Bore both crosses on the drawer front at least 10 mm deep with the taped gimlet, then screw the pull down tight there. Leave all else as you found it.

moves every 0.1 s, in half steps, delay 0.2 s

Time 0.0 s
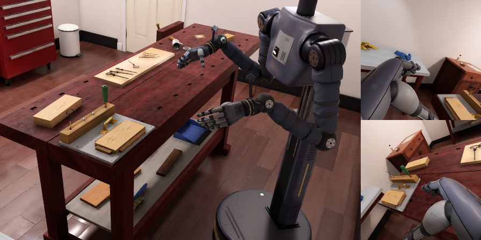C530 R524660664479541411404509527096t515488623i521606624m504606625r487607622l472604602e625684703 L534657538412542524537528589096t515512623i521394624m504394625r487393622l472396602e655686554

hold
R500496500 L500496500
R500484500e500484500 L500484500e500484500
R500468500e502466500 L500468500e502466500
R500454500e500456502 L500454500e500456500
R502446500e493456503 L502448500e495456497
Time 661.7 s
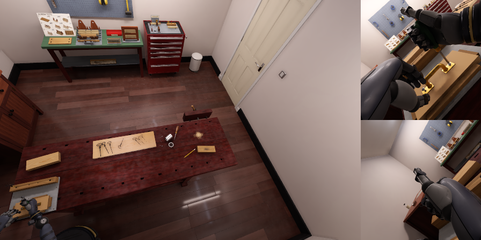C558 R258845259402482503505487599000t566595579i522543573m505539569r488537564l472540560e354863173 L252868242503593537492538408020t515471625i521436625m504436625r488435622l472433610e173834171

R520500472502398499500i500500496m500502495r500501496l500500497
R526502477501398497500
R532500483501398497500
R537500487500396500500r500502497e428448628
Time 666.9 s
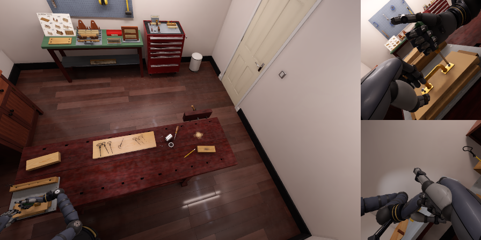C558 R266846247451484414415486551000t566595579i522543573m506539569r488537564l472539560e365848220 L253867242503593538492538408020t515471625i521436625m504436625r488435622l472433610e173834171

R481508535497604502500
R489508534497592502500
R494508531497582502500e382532346
R498506528497570502500
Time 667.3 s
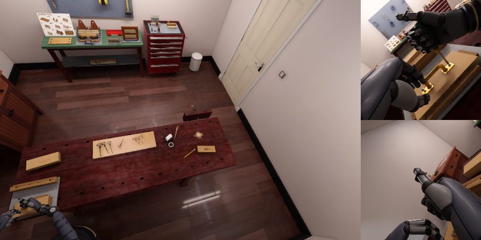C558 R259846254406483470472486595000t566595579i522543573m506539569r488536564l472539560e367859191 L253867242503593538492538408020t515471625i521436625m504436625r488435622l472433610e173834171

R501500519497542502500
R503494505497510502500
R503492491499472503500e565498555
R505494479499442503500i500501500m500501500r500501501l500501501e610488611
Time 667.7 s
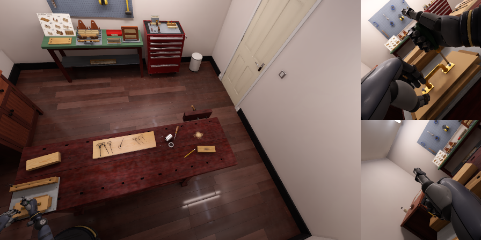C558 R258846261403483515517487598000t566595579i522543573m505539569r488537564l472539559e346863166 L252868242503593538492538408020t515471625i521436625m504436625r488435622l472433610e173834171

R509498474501422502500e614472640
R511500470500408500500i501501497m500502497r500501498l500501498e588456653
R518502470499402498500m500502495r500502496e550448653
R526502475501398497500
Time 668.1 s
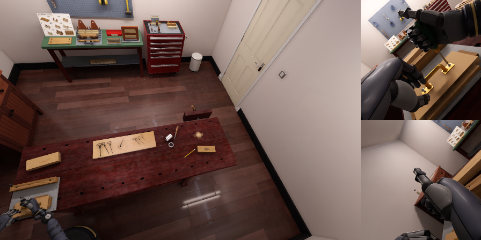C558 R259845256404481480482487597000t566595579i522543574m505539570r488537565l472539561e364861186 L253868242503593537492538408020t515471625i521436625m504436625r488435622l472433610e173834171

R531500481502398499500
R534500486500398500500
R535500491501398502500
R535500498503396501500
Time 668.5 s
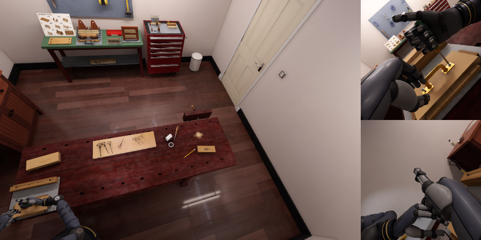C558 R265845248442482420421487560000t566595579i522543574m505539569r488537564l472539560e367850216 L252868242503593537492538408020t515471625i521436625m504436625r488435622l472433610e173834171

R528502502503414501500
R516506501503454501500
R504508499
R502506499501496502500i500500497
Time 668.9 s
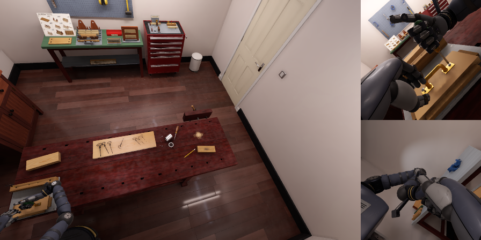C558 R275845246507482402401487495000t566595579i522543573m505539569r488537564l472539560e344840236 L252868242503593537492538408020t515471625i521436625m504436625r488435622l472433610e173834171

hold
hold
hold
R497508499
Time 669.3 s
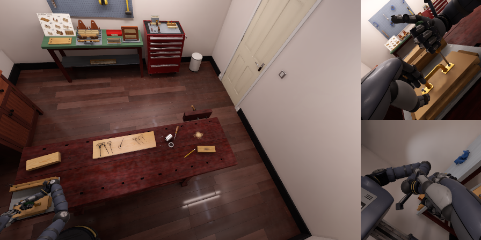C558 R276846246513482403402487489000t566595579i522543573m505539569r488537564l472539560e341839238 L253867242503593538492538408020t515471625i521436625m504436625r488435622l472433610e173834171

R494512499500508500500
R480514499500542500500e560526471
R467514498497580499500e612548433
R465512505496600501500
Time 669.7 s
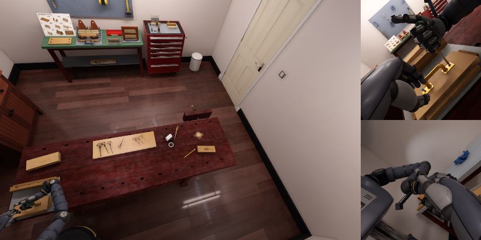C558 R276846246512483402401487491000t566595579i522543573m505539569r488537564l472539560e342839237 L252867242503593538492538408020t515471625i521436625m504436625r488435622l472433610e173834171

R465512512496604501500
R465512519496604501500
R465512524496606501500
R473510531497606502500e503552350
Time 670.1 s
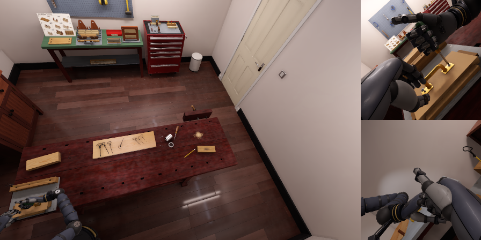C558 R267846247451483414415486551000t566595579i522543573m506539569r489537564l472539560e364849220 L253867242503593538492538408020t515471625i521436625m504436625r488435622l472433610e173834171

R481510535497604502500
R488510535495596503500
R495510535496588505500e365532333
R498506528497570502500e367512363
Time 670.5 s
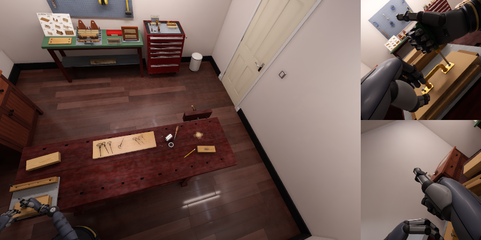C558 R259846254406483470472486595000t566595579i522543573m506539568r489537563l472539559e367859191 L253868242503593538492538408020t515471625i521436625m504436625r488435622l472433610e173834171

R499498516496538501500
R502492503498500504500
R506492488501462504500e580496574
R506494477501436502500i500501500m500501500r500501501l500501501e608484615
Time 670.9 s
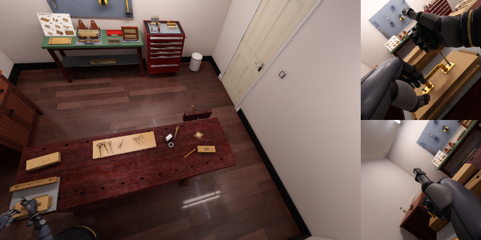C558 R257846261403483516518487598000t566595579i522543573m505539568r488537564l472539559e346863167 L252868242503593538492538408020t515471625i521436625m504436625r488435622l472433610e173834171

R510498472500418500500e600468638
R513500469500406500500i500501497m500502496r500502497l500501498
R520500472502398499500
R526502477502398499500
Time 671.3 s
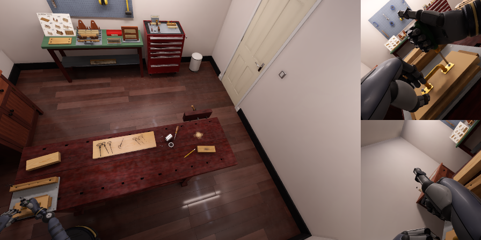C558 R259845255405481475477487597000t566595579i522543575m505539570r488537565l472539561e365860187 L253867242503593537492538408020t515471625i521436625m504436625r488435622l472433610e173834171

R532500483502398499500
R536500485502396499500e430448631
R536500492502396499500e400442623
R534500501502398499500
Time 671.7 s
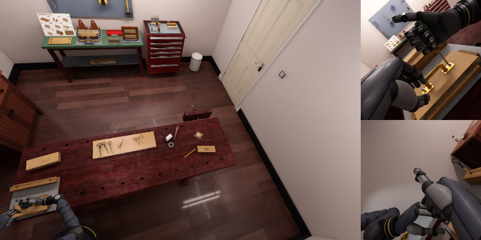C558 R266845248447481417418487556000t566595579i522543574m505539569r488537564l472539559e365851217 L252868242503593537492538408020t515471625i521436625m504436625r488435622l472433610e173834171

R524502503502426499500
R511508502503466501500
hold
R502506499501498502500
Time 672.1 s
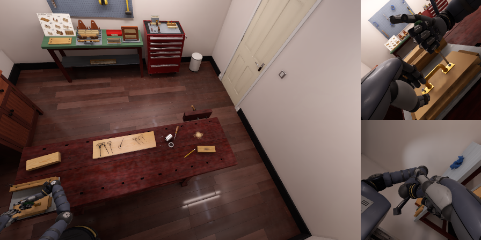C558 R275846246509481402401488493000t566595579i522543574m505539569r488537564l472539559e344840237 L252868242503593537492538408020t515471625i521436625m504436625r488435622l472433610e173834171

hold
hold
R497508499
R496512501500506500500
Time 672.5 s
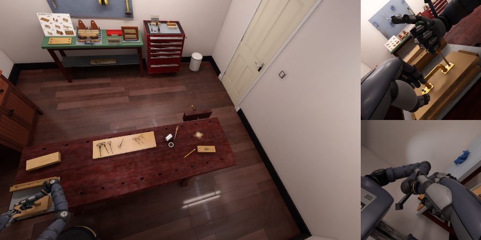C558 R276846246513482402401487489000t566595579i522543574m505539569r488537564l472539559e341839238 L253867242503593538492538408020t515471625i521436625m504436625r488435622l472433610e173834171

R483514500500542500500
R467514498497580499500
R463512503497598499500l499501498e620556400
R465512512496604501500e600550385
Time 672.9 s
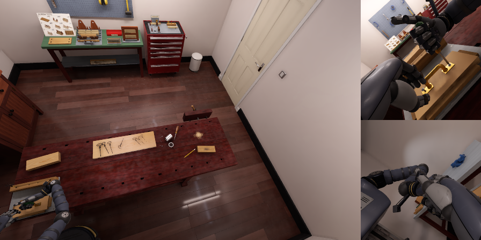C558 R274846246501483401401487501000t566595579i522543573m506539569r489537564l473539560e346841235 L252867242503593538492538408020t515471625i521436625m504436625r488435622l472433610e173834171

R465512519494606502500
R467512525496606501500
R473512531497606502500
R481510535495604503500
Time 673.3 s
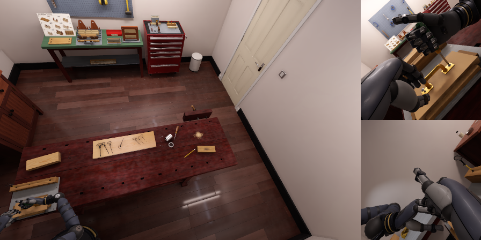C558 R264847248436483425426486566000t566595579i522543573m506539568r489537564l472538559e367852213 L253867242503593538492538408020t515471625i521436625m504436625r488435622l472433610e173834171

R489510537495596503500
R494510533497588502500e372530338
R497508527497570502500e373512369
R501498516497538502500e422500430
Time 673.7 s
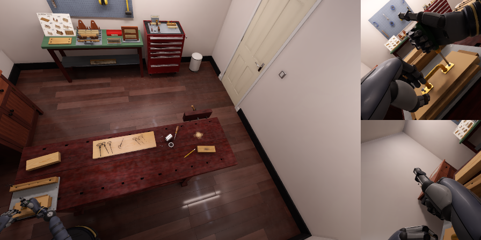C558 R258846257403483486488486598000t566595579i522543573m506539568r489536563l472538559e360862181 L253868242503593537492538408020t515471625i521436625m504436625r488435622l472433610e173834171

R504492502498500504500e504500502
R504492488498462504500e580496574
R504496478499436503500i500501500m500501500r500501501l500501501e614482623
R510498472501418502500e608462646
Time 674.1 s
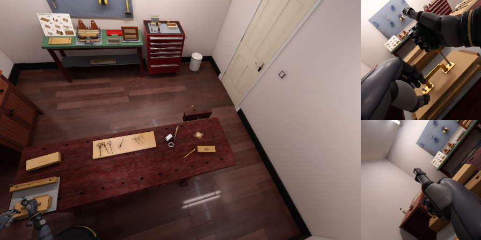C558 R258846261402482513515487598000t566595579i522543573m505539569r488537564l472539559e348863168 L252868242503593538492538408020t515471625i521436625m504436625r488435622l472433610e173834171

R513500469500406500500m500501500e578450655
R520502472501400497500i500500496m500502495r500501496l500501497e537448652
R527502476502398499500e493450641
R534500482502398499500
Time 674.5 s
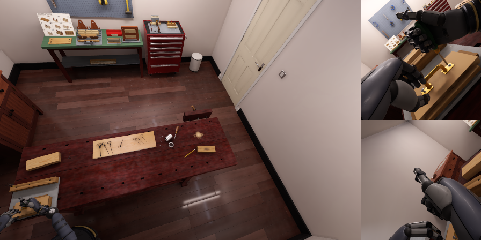C558 R260845253411481458460487591000t566595579i522543575m505539570r488537565l472539561e369857197 L253867242503593537492538408020t515471625i521436625m504436625r488435622l472433610e173834171

R537498487502398499500
R534500493503396501500r500502497
R534500501501398502500
R524502503502426499500
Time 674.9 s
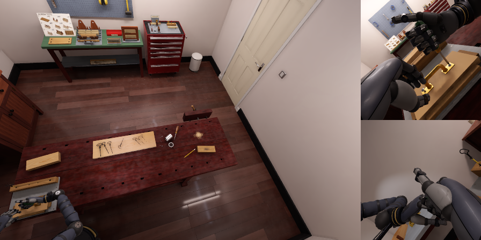C558 R269846246463482409409487540000t566595579i522543573m505539569r488536564l472539559e362847224 L253868242503593537492538408020t515471625i521436625m504436625r488435622l472433610e173834171

R511508502503466501500
R503510498
hold
hold
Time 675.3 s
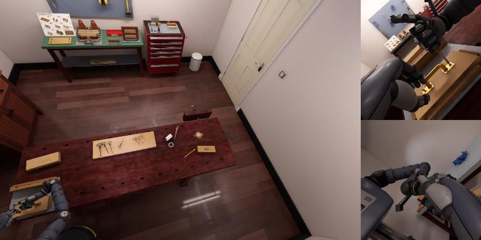C558 R276846246512482402401488490000t566595579i522543573m505539569r488537564l472539559e342839238 L252868242503593537492538408020t515471625i521436625m504436625r488435622l472433610e173834171

hold
R496508501
R496512501500506500500
R482514498498540501500e558524472
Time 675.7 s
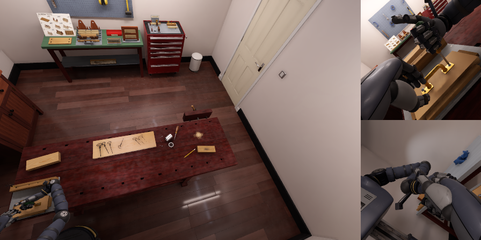C558 R276846246513483402401487489000t566595579i522543573m505539569r488537564l472539559e342839238 L252868242503593537492538408020t515471625i521436625m504436625r488435622l472433610e173834171

R467514498497580499500e612546433
R463512506497600499500e622556402
R463512513496604501500e601554382
R465512519496606501500
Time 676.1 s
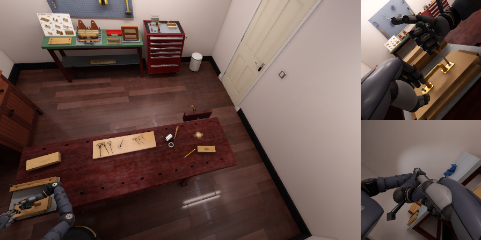C558 R272847246485484402402487517000t566595579i522543573m506539568r489536563l473538559e354843232 L252868242503593538492538408020t515471625i521436625m504436625r488435622l472433610e173834171

R467512525497606502500
R473510531497606502500
R479510534497604502500
R489510534495594503500
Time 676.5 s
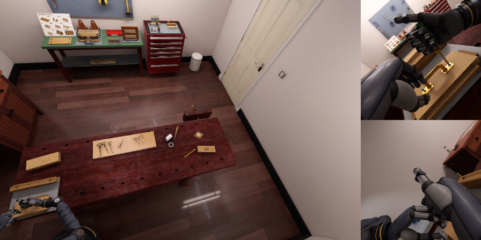C558 R262847250423483438440486578000t566595579i522543573m506539568r489536563l473538559e370854207 L252867242503593538492538408020t515471625i521436625m504436625r488435622l472433610e173834171

R496510532497582502500e381534344
R498510528497570502500e363514361
R500502517497544502500e403502412
R502494506497512502500e476500475
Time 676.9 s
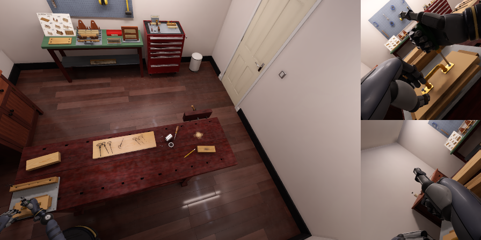C558 R258847259402482498501486599000t566595579i522543573m506539568r489536563l472538559e356863176 L252868242503593537492538408020t515471625i521436625m504436625r488435622l472433610e173834171

R504492492499472503500e558498552
R505494479499442503500e609488609
R508498473499424503500e614472640
R511500470501410502500e588456653
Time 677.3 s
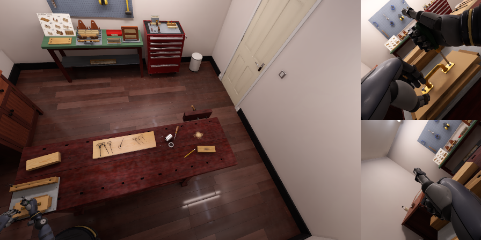C558 R258846260402482507509487599000t566595579i522543573m505539568r488536563l472539559e352863171 L252868242503593537492538408020t515471625i521436625m504436625r488435622l472433610e173834171

R520502472502400499500e548448654
R526502475502398499500
R531500481502398499500
R534500486502398499500
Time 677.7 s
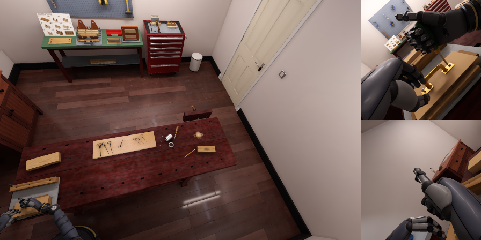C558 R261846251417481447449487585000t566595579i522543573m505539568r488536563l472539559e369856202 L253867242503593537492538408020t515471625i521436625m504436625r488435622l472433610e173834171

R535500491503396501500
R535500498503396501500
R528502502503414501500
R516506501501454502500
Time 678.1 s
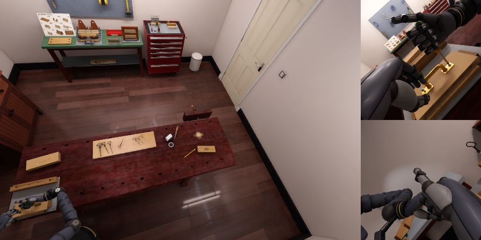C558 R270846246475481405405487528000t566595579i522543573m505539569r488537564l472539559e357846228 L253868242503593537492538408020t515471625i521436625m504436625r488435622l472433610e173834171

R504508499
R502508499
Ri500501500m500501500r500501501l500501501
R497504499500498500500
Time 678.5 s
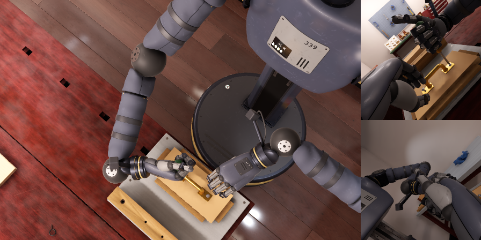C574 R513755312573482566565487425000t566595579i522543573m505539569r488537564l472539559e483748370 L531776295468593481580538547020t515471625i521436625m504436625r488435622l472433610e634742271

Rm500501500
R502506498i500500496m500502494r500501495l499500497
R502512498
R508516492500520500500e494510526
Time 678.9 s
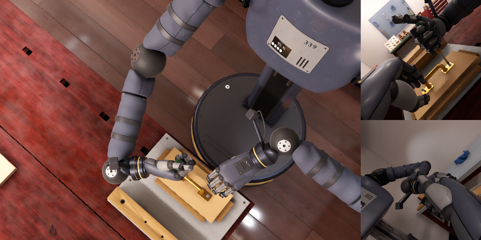C574 R513755312572482567566487426000t566595579i522543575m505539570r488537566l472539561e483747370 L531776295468593481580538547020t515471625i521436625m504436625r488435622l472433610e634742271

R518516480502560498500
R520516470502590496500
R514516466502602496500
R508514462504604494500e546552646
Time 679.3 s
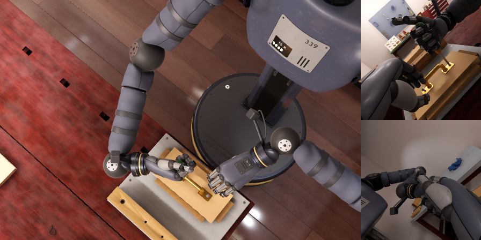C574 R516755310583484553551486415000t566595579i522543573m506539568r489536563l472538559e481750378 L531776295467593481580538547020t515471625i521436625m504436625r488435622l472433610e634742271

R502514458502606494500
R494514458502606494500
R486514462500606494500
R480512466500602494500
